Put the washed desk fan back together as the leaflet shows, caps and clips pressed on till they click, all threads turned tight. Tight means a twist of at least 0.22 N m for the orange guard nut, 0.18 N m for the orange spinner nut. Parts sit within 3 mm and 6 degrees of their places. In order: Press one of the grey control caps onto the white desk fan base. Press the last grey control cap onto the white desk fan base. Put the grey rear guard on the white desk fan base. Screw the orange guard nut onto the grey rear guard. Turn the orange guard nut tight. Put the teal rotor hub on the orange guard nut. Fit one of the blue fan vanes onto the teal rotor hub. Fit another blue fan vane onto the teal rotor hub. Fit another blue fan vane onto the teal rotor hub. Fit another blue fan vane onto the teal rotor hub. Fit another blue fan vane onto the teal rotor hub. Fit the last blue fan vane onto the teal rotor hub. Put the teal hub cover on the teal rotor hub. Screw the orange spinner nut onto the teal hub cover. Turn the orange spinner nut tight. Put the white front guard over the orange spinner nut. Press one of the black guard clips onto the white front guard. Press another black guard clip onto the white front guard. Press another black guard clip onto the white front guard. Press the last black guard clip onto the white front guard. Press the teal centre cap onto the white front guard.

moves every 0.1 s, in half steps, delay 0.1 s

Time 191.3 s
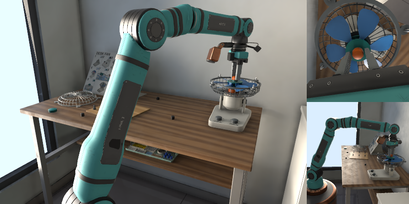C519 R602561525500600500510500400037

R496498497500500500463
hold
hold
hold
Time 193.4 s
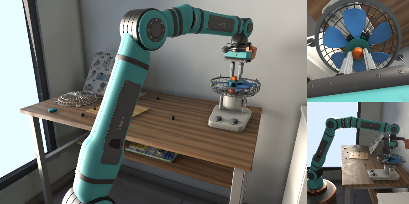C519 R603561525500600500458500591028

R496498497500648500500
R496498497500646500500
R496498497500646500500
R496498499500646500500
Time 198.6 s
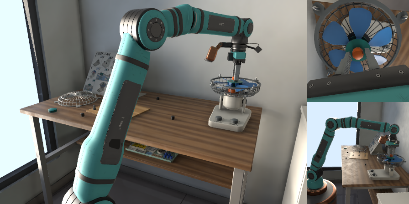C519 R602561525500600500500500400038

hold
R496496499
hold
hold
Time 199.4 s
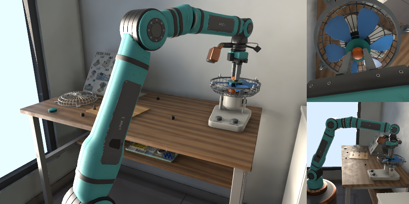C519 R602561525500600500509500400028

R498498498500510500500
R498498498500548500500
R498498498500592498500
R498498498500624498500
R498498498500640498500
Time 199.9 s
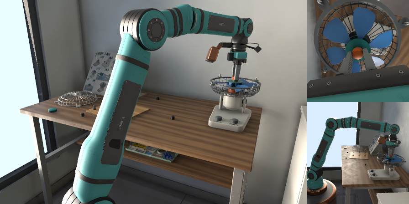C519 R602561525500600500481500402028

R498498498500644500500
R498498498500646500500
R498498498500646500500
R498498498500648500500
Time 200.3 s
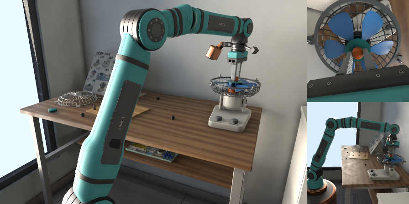C519 R602561525500600500417500444028

R498498498500648500500
R496498497500648500500
R496498497500648498500
R496498497500646498500
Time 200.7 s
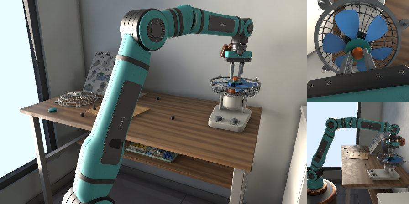C519 R603561525500600500402500522028

R496498497500646500500
R496498497500646500500
R496498497498648500500
R496498497498648500500
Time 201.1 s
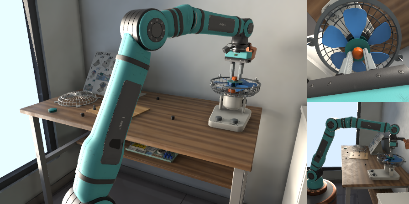C519 R603561525500600500448500585028

R496498497498648500500
R496498497498648500500
R496498497498646500500
R496498497498646500500
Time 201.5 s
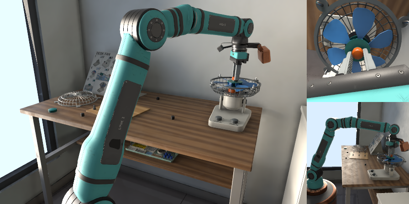C519 R603561525500600500535500594028

R496498499498646500500
R496498499500648500500
R496498499500648500500
R496498499500648500500
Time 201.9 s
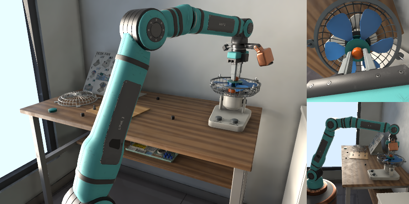C519 R603561524500600500587500549028

R496498499500646500500
R496498499500646500500
R496498499500644500500
R496498499500612500500
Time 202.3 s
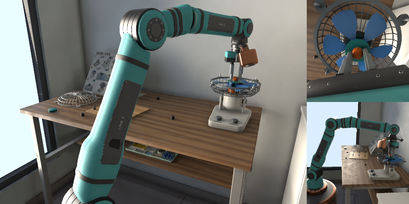C519 R602561524500600500592500462028

R498498500500568500500
hold
hold
hold
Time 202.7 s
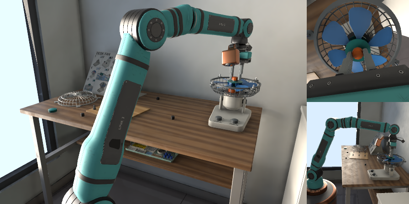C519 R602561524500600500577500436028

hold
R498498500500498500510
R498498500500498500509
hold
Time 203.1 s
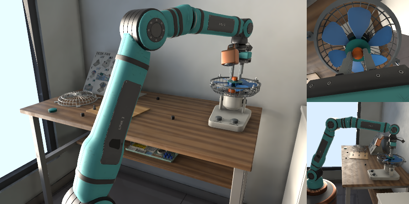C519 R602561525500600499577500436038

hold
R496496497502498500500
R498496498502464500500
R498496498500420500500
R498496498500380500500
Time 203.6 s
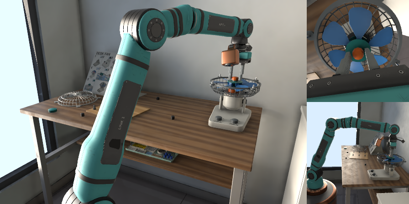C519 R602561525500600500582500443037

R498496500500360500500
R496496499500354500500
R498496498500352500500
R496498497500352498500
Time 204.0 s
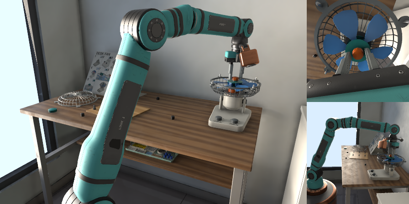C519 R602561525499600500599501514037

R498498498500350498500
R496498497502350500500
R498496498502350500500
R498496498500352500500
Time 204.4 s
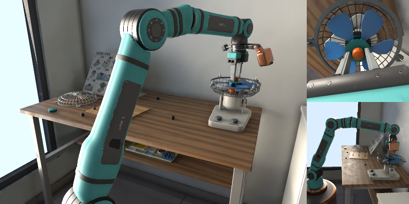C519 R602561525499600500549501587037

R498496498500352500500
R498496500500352500500
R498496500502350500500
R498496498502350500500
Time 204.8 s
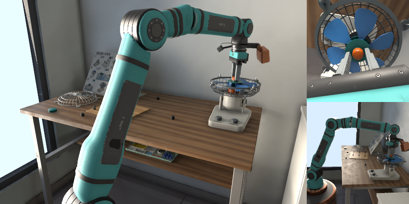C519 R602561525500600499480501598037

R496496497502350500500
R496498497502352500500
R498498498502352500500
R498498498500352500500
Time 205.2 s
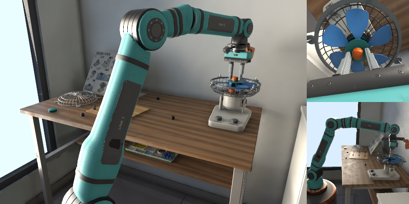C519 R602561525500600500410500544037

R498496498500352500500
R498496500500350500500
R498496500500350500500
R498496498500352500500
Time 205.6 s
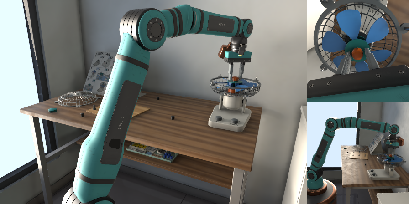C519 R602561525500600500407500464037

R498496498500384500500
R498496498500428502500
hold
hold
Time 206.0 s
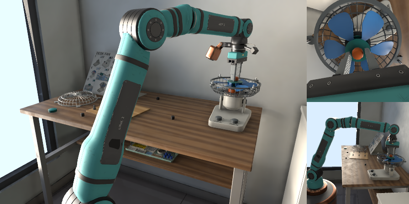C519 R602561525500600500435500424037

R498498498500498500500
hold
R498496498500500500463
hold
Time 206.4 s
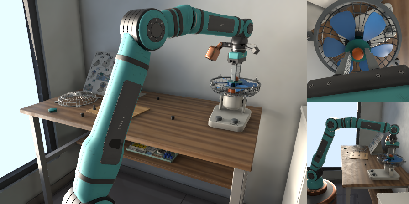C519 R602561525500600500437500423037

hold
hold
R496496497500502500500
R496496497500532500500
R496496497500578500500
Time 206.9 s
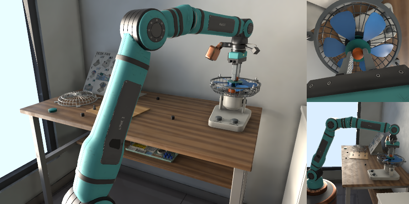C519 R602561525500600500436500423028

R496496497500616500500
R496496497500638500500
R496496497500646500500
R496496497500650500500
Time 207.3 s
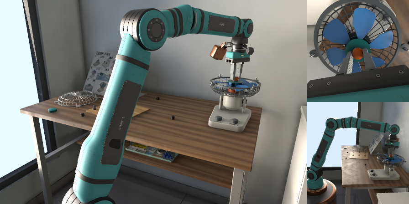C519 R602561525500600500404500472028

R496496497500650500500
R496496497500652500500
R496496497500650500500
R496496497500650500500
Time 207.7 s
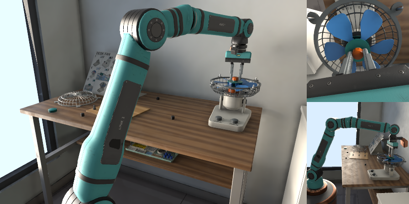C519 R602561525500600500419500559028

R496498497500650500500
R496498497500652500500
R496498497500652500500
R496498497500652500500
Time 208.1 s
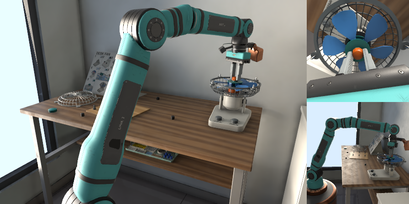C519 R603561525500600500478500598028

R496498497500650500500
R496498497500650500500
R496498497500650502500
R496496497500650502500
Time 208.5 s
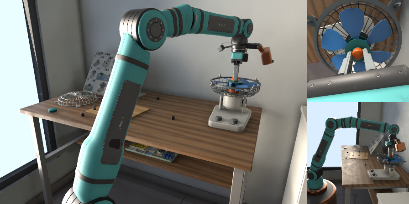C519 R602561525500600500556500583028

R496496497500626502500
R496496497498594500500
R496496497498560500500
R496496497500540500500
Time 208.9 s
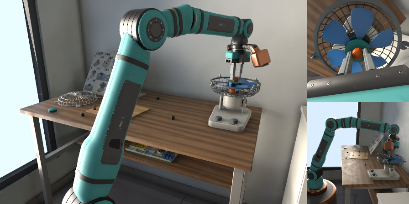C519 R602562525500600500595500532028

R496496497500526500500
hold
hold
hold
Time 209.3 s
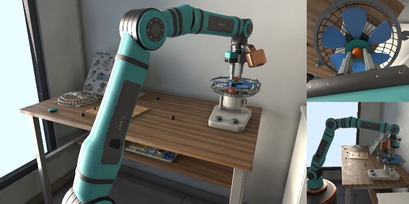C519 R602562525501600500598499520028

hold
R496496497500526502500
R496496497500546502500
R496496497500544502500
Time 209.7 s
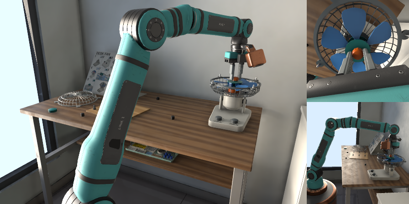C519 R602562525500600500599500515029

R496496497500530500500
hold
hold
hold
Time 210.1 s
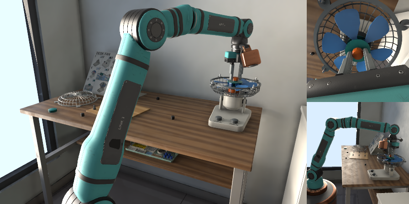C519 R602561525500600500600500499029

hold
R496496499500526500500
R496496499500544500500
R496496499500544500500
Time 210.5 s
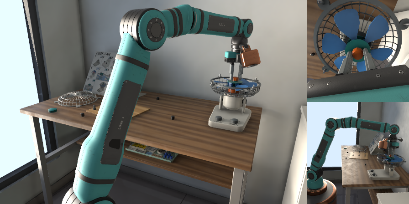C519 R602561525500600500600500493029

hold
hold
hold
hold
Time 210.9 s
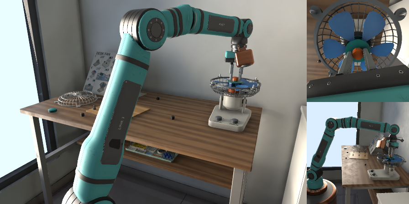C519 R603561525500600500598500478029

hold
R496496497500502500510
hold
hold
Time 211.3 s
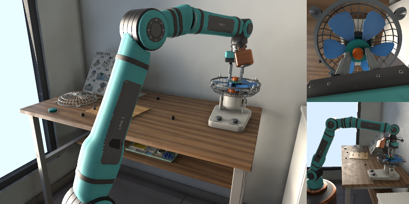C519 R602561525500600500597500477039

hold
R498486498
R498462498
R479442505500494500500
R442430515500488500500
